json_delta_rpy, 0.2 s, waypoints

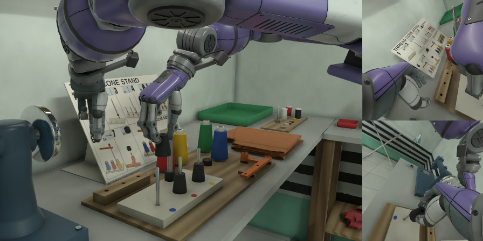R 450 208 183, 0 -1 -100, 30 95 -1, 19, tips 16 28 125, 23 63 125, 6 62 126, -11 43 57. L 576 273 182, 0 0 -100, -77 64 0, 35, tips 15 -22 124, 24 -72 125, 6 -72 125, -10 -40 66. Base. Camera 41 734 360, 55 -81 -21, -82 -57 1

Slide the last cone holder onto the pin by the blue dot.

{"right": {"position": {"x": -0.2, "y": 15.3, "z": -15.0}, "rotation": {"roll": 0.6, "pitch": -0.4, "yaw": -2.5}, "grip": 0.04, "thumb": {"thumb_x": -1.0, "thumb_y": 8.0, "thumb_z": -2.0}, "index": {"index_x": 0.3, "index_y": -2.2, "index_z": -0.7}, "middle": {"middle_x": -0.1, "middle_y": -5.7, "middle_z": -2.1}, "ring": {"ring_x": 0.0, "ring_y": 0.0, "ring_z": -0.1}}, "left": {"position": {"x": -0.1, "y": -0.3, "z": -0.7}, "thumb": {"thumb_x": -0.1, "thumb_y": 0.0, "thumb_z": 0.0}, "index": {"index_x": 0.0, "index_y": -0.1, "index_z": 0.0}, "middle": {"middle_x": 0.0, "middle_y": -0.1, "middle_z": 0.0}, "ring": {"ring_x": 0.0, "ring_y": 0.0, "ring_z": 0.8}}, "base": {"forward": -0.1, "left": -0.1, "turn_left": 0.0}}
